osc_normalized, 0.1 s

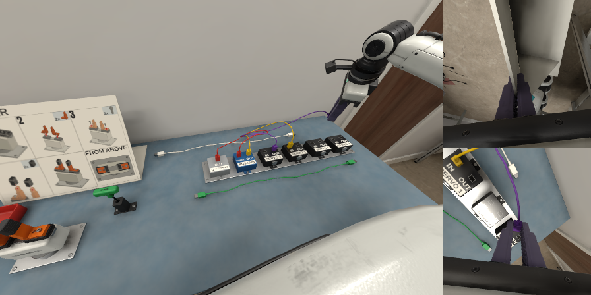R 447 -584 1018, 20 -28 -94, 62 -70 34, 15. L 18 616 809, -21 -49 -85, 96 5 -27, 3. Base. Head -20 46. Camera 146 -28 1333, 65 -24 -72, -34 -94 0

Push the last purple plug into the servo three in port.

[-0.009, -0.008, -0.001, 0.058, -0.067, -0.070, 1.00, 0.000, 0.000, 0.000, 0.000, 0.000, 0.000, 0.99, 0.000, 0.000, 0.000, 0.000, 0.000]
